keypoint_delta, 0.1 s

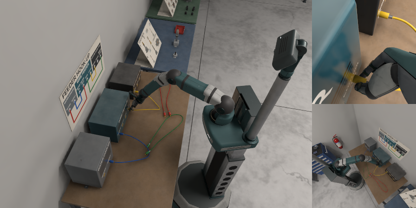R -146 1528 1287, -56 75 -36, 21 54 81, 1, tips 15 37 123, 16 62 126, 7 45 63. Base. Camera 2438, 3 75 66, 100 -4 0

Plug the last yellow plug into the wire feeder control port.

R502501500499498496500503504t500497500i499503500m500500500 B500500501
